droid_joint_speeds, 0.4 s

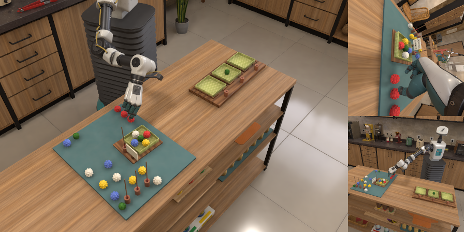R joints 26 56 74 10 -88 36, 391 -721 64, -37 -21 -90, 49 -87 0, 28, tips 15 17 124, 15 76 125, 7 44 75, -10 40 66, -21 39 60. Torso joints 256. Base. Camera 944 -1640 1095, -25 66 -71, 94 35 0

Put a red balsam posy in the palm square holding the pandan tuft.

[-0.01, 0.00, 0.02, 0.00, -0.01, 0.01, 0.71, 0.000, 0.000, 0.000, 0.000, 0.000, 0.000, 0.000, 0.000, 0.000, 0.000, 0.000, 0.000, 0.000, 0.000, 0.000, 0.000, 0.000, 0.000, 0.000]
